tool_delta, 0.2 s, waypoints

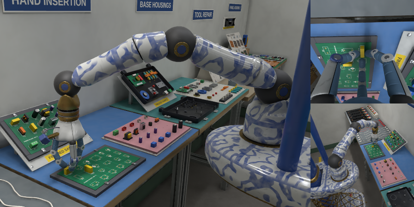R -232 484 843, 0 100 0, -48 0 88, 17, tips 0 -16 147, 15 8 146, -14 8 147. Base. Camera 510, 2 31 95, 100 -5 0

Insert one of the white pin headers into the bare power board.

R492507481500500500501t500500500i500500500m500500500 B500500500
